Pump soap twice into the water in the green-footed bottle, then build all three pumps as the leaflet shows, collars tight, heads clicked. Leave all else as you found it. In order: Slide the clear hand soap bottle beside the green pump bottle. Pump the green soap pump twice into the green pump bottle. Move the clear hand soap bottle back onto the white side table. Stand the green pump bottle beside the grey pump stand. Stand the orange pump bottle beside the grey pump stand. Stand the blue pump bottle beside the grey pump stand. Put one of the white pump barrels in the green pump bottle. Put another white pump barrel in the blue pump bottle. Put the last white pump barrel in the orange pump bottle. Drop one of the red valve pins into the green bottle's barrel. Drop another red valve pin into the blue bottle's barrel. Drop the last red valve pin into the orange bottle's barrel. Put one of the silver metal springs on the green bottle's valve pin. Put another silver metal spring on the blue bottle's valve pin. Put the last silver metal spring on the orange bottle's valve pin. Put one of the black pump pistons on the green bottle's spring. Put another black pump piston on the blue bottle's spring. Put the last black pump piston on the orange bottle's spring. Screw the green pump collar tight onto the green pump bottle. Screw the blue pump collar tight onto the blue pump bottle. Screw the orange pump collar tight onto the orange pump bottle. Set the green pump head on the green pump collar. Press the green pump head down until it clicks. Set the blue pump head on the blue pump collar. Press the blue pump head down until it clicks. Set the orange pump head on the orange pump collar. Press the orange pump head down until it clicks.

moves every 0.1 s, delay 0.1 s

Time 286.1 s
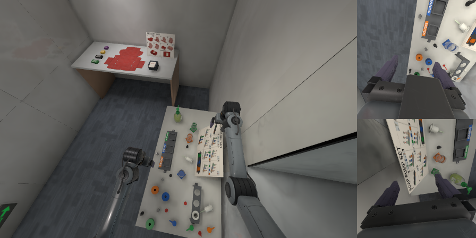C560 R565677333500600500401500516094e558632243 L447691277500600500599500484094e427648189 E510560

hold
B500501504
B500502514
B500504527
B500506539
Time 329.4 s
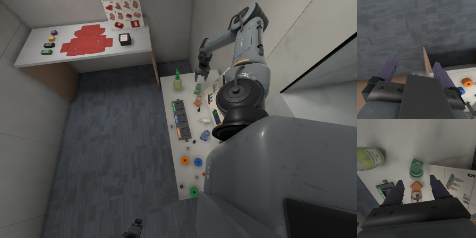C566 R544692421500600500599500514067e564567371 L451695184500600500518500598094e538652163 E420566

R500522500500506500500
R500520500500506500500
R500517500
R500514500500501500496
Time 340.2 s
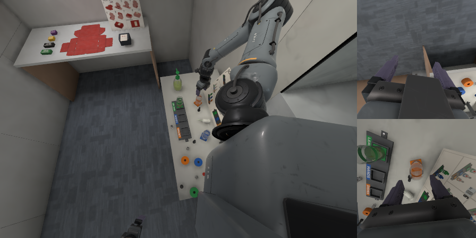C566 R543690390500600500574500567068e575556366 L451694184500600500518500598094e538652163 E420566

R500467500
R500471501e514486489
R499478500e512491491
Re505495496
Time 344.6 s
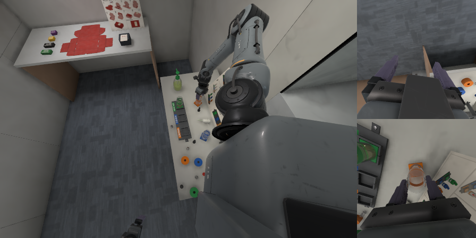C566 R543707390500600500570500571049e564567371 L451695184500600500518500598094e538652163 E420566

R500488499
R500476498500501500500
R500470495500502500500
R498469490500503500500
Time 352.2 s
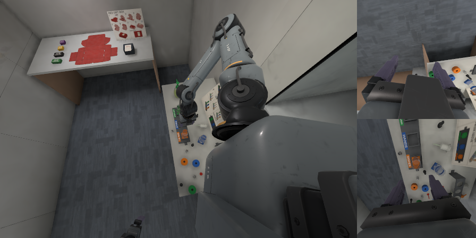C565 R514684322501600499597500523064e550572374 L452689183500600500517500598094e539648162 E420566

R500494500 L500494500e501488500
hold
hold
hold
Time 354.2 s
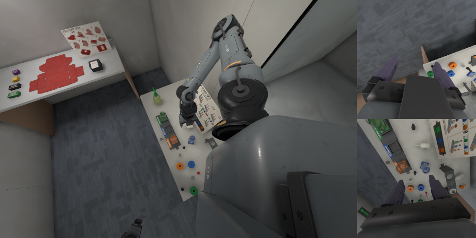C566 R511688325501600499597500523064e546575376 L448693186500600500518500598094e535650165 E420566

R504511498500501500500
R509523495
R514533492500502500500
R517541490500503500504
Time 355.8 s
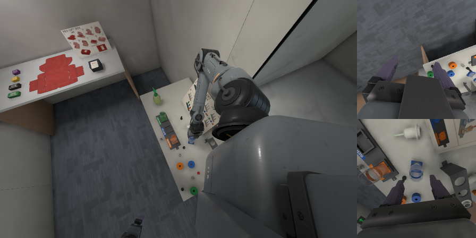C566 R526727316500600500599500513068e531601370 L448693186500600500518500598094e535650165 E420566

hold
hold
R500509499500504500500
R500519498500507500500
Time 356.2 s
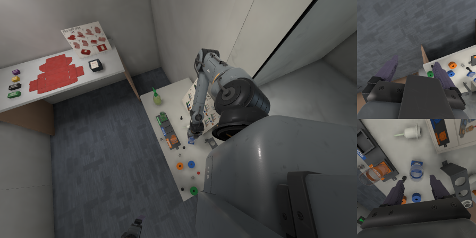C566 R526728316500600500599500513068e531601370 L448693186500600500518500598094e535650165 E420566

R500522497500508500500
R500520498500508500500
R500517499
R500514500500502501496
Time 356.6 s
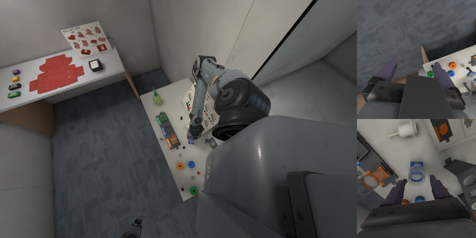C566 R526736315500600500600500501068e529607367 L448693186500600500518500598094e535650165 E420566

R500512501
R500510500
R499506500
hold
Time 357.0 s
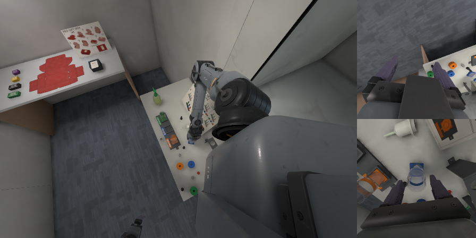C566 R526742315500600500600500500068e528611364 L448693186500600500518500598094e535650165 E420566

R500500500500500500496
hold
R500500500500500500496
hold
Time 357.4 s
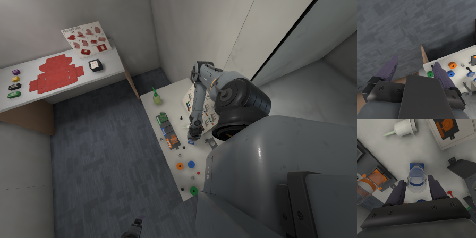C566 R526743315500600500600500500059e528612364 L448693186500600500518500598094e535650165 E420566

R500500500500500500496
hold
R500500500500500500496
hold
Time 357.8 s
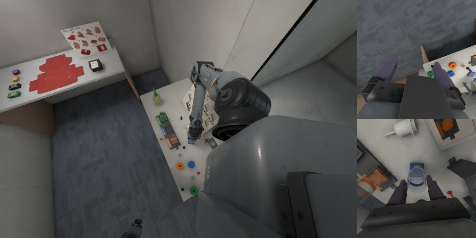C566 R526743315500600500600500500051e528612364 L448693186500600500518500598094e535650165 E420566

R500500500500500500496
hold
hold
hold
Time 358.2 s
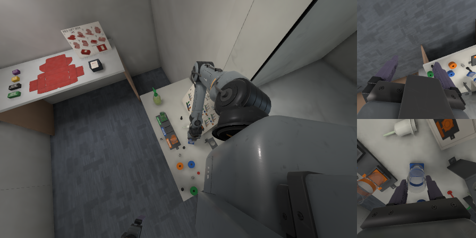C566 R526743315499600500600501500049e528612364 L448693186500600500518500598094e535650165 E420566

hold
R500490500
R499481501500499499500
R495480506500497500500
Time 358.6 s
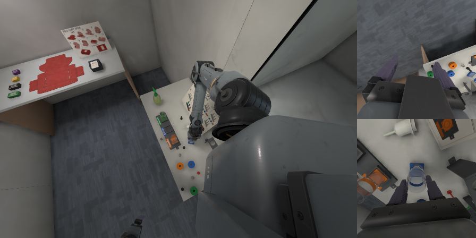C566 R526741315500600500600500500049e528610365 L448693186500600500518500598094e535650165 E420566

R489483510500495500500e499483509
R485489515500492500500e496485507
R480495520500489500500
R475497525500486500500
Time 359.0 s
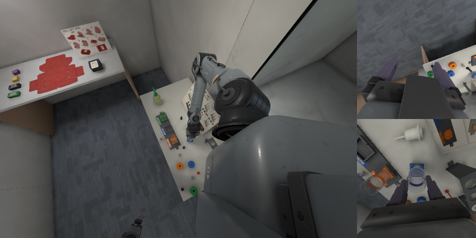C566 R521733319500600500600500507049e529603369 L448693186500600500518500598094e535650165 E420566

R470497529500484500500
R468497532500483500500
R468497532500483500500
R467497532500483500500
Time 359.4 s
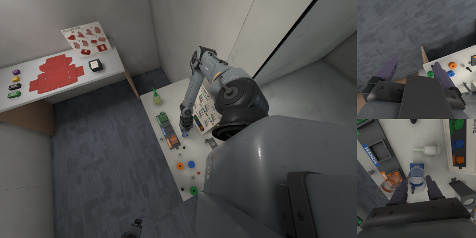C566 R509732332500600500595500531049e527598371 L448693186500600500518500598094e535650165 E420566

R467497532500482500500
R469497531500483500500e487493500
R473497528500485500500
R478496522501489501500
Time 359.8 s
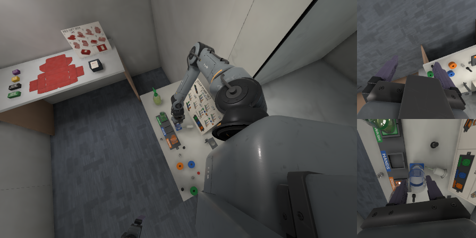C566 R495731346500600499584500555049e522595371 L448693186500600500518500598094e535650165 E420566

R485497515501492501500
R493499507
R498501501500499500500
hold
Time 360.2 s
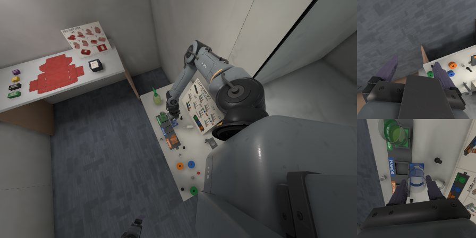C566 R488730353499600500576501565049e520594371 L448693186500600500518500598094e535650165 E420566

R500501500
hold
hold
R493502494
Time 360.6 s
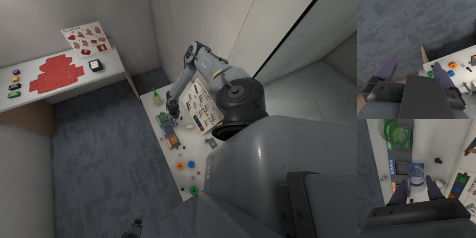C566 R488731353499600500576501565049e520594371 L448693186500600500518500598094e535650165 E420566

R486504489
R482505486
R481506486
R481506486
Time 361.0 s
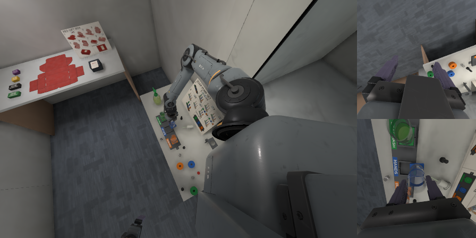C566 R483732349499600500576501565049e515597369 L448693186500600500518500598094e535650165 E420566

R483505487
R488505490
R492505494
R496506497
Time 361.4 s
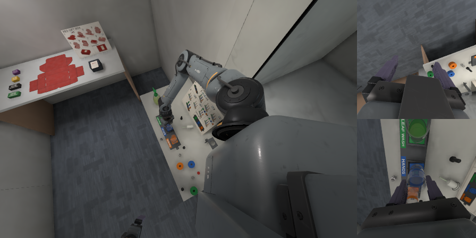C566 R476735343499600500576500565049e509601365 L448693186500600500518500598094e535650165 E420566

R499507499
hold
hold
hold
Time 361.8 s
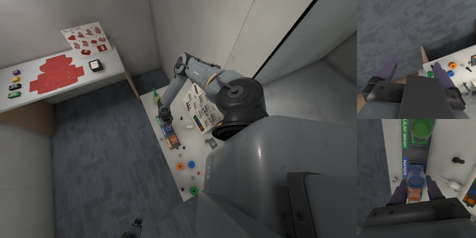C566 R474737343499600500576501565049e508602364 L448693186500600500518500598094e535650165 E420566

R501496499
R501489500
R501487503
R504491504
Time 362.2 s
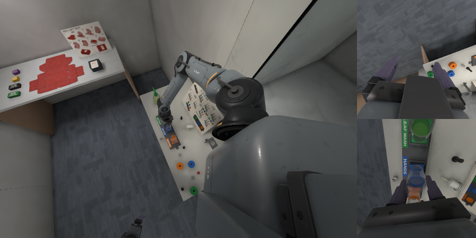C566 R475734343499600500576501565049e509601365 L448693186500600500518500598094e535650165 E420566

R510495508
R516497512
R521497515
R523497516
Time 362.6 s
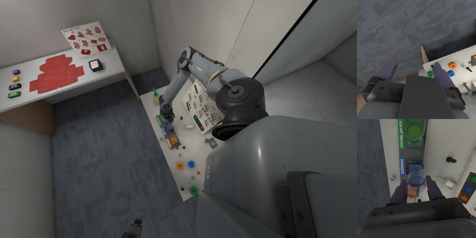C566 R479732346499600500576500565049e513598368 L448693186500600500518500598094e535650165 E420566

R520496514
R515496511499500499500e508492505
R508499506
R502501501500500500500
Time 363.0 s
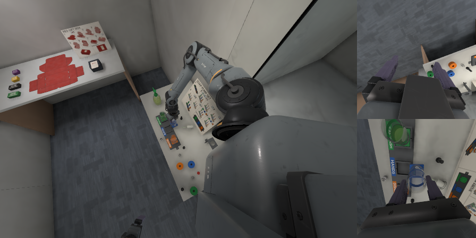C566 R487730352500600499576500565049e519594371 L448693186500600500518500598094e535650165 E420566

R501502499
hold
hold
hold
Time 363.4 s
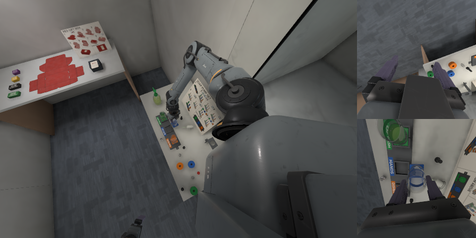C566 R488731353500600499576500565049e519594371 L448693186500600500518500598094e535650165 E420566

R492502495501501501500
R485505489501502501500
R482507485501503501500
R482507486502504501500
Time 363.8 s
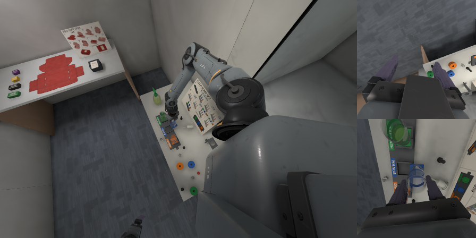C566 R485732350499600500577501564049e517596370 L448693186500600500518500598094e535650165 E420566

R482507487502503501500
R483507487501503501500
R488506490501503501500
R492506493
